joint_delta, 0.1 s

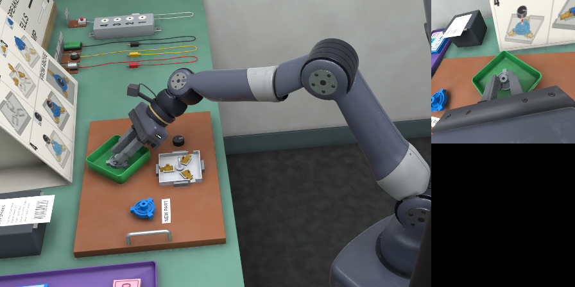R joints -29 44 61 53 46 106, 587 441 51, 21 77 -60, 96 -27 0, 25. Torso joints 282. Base. Camera -373 848 934, 62 -44 -65, -61 -79 -5

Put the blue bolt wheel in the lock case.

R500493494491505511511 B500500500
